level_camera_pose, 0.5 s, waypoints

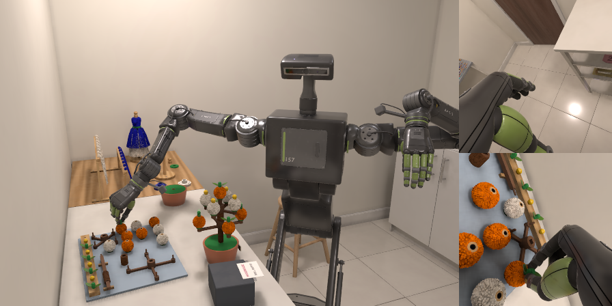R -413 658 1302, -31 94 14, -59 -8 -81, 0, tips 14 35 124, 17 54 126, 6 45 63, -10 42 57, -22 42 51. L 502 391 1037, 0 100 0, 32 0 95, 96, tips 15 12 123, 21 -106 124, 4 -106 125, -13 -107 122, -28 -104 102. Base. Camera 721, 0 29 96, 100 1 0
R397665576469594514441492419000t500500500i500500500m500500500r500500500l500500500 L625598509500600500532500595096t500500500i500500500m500500500r500500500l500500500 B500500500

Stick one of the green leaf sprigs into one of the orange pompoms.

R396659572468594512446492416023t501485500i498519499m500499506r500499504l500499503
